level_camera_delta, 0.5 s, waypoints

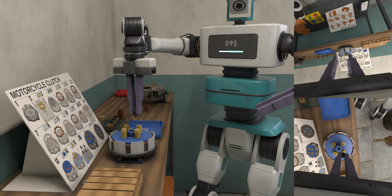R -40 215 868, 0 100 1, 91 0 -40, 13. L 331 199 784, -83 50 26, -30 0 -95, 40. Base. Camera 1196, 0 20 98, 100 2 0

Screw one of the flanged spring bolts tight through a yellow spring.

R503525492499497500488 L500500500 B500500500
